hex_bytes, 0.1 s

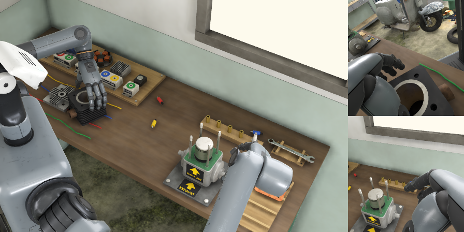R 182 940 743, -48 83 30, 53 0 84, 70, tips 17 -13 122, 29 104 124, 6 44 74, -13 40 66. L -297 1138 1199, -16 98 -13, -57 1 82, 96, tips 17 23 117, 30 -116 117, 6 -118 118, -19 -117 115. Base. Camera 1219, 1 72 70, 100 -2 0

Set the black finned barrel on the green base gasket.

80080080080080080043A8008008008008008008008008008008008007FA80081B800800800000800800800800800800800800800800800800800800800
